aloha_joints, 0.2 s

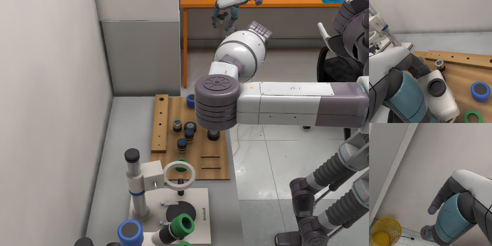R joints 125 121 -106 130 -118 48 -152, 442 -601 1052, 18 -3 -98, 97 -17 18, 15, tips 22 33 154, 23 83 155, 9 55 93. L joints 108 -1 -99 116 62 -114 161, 486 -203 1002, 12 -14 -98, -72 -69 1, 93, tips 23 -2 154, 34 -116 154, 9 -115 154. Torso joints 497. Base. Camera 618 868 1893, 0 -71 -70, -100 1 0
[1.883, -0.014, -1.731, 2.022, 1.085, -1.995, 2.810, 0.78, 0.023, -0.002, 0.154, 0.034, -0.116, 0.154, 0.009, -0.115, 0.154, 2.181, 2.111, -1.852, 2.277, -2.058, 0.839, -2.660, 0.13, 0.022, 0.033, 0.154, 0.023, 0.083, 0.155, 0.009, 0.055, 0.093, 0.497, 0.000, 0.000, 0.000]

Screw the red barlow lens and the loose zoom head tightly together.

[1.883, -0.012, -1.741, 2.019, 1.074, -1.985, 2.791, 0.66, 0.025, -0.044, 0.151, 0.033, -0.094, 0.155, 0.008, -0.094, 0.152, 2.181, 2.109, -1.854, 2.275, -2.058, 0.838, -2.660, 0.13, 0.021, 0.033, 0.154, 0.023, 0.083, 0.155, 0.009, 0.055, 0.093, 0.497, 0.000, 0.000, 0.000]
